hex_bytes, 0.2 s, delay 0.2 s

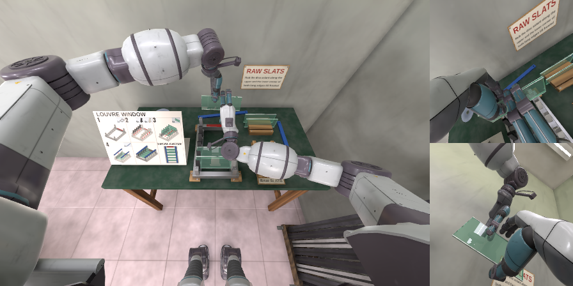R 51 471 578, 0 21 98, 0 -98 21, 91, tips 22 2 153, 33 113 154, 9 113 154. L 2 446 594, -1 98 -22, -1 -22 -98, 0, tips 21 -48 153, 33 -69 154, 9 -68 154. Base. Head 0 54. Camera 729, 0 81 58, 100 0 0

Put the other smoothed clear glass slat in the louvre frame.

7617F569F81D8008004148008008008017E38008017E2800800800800800800800FFF800800800800800800800800800800800800800800
